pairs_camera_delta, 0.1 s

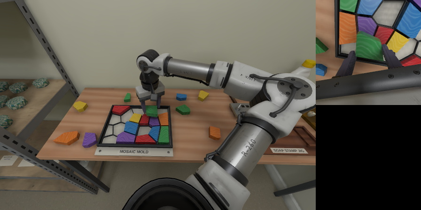R -31 11 579, 0 71 70, -91 30 -30, 60. Base. Camera 502, 0 -70 -71

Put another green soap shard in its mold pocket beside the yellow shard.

position x=-42 y=-18 z=+24 rotation rx=+0.3 ry=-0.1 rz=+0.1 grip=-4 | base forward=+0 left=+0 turn_left=+0.0
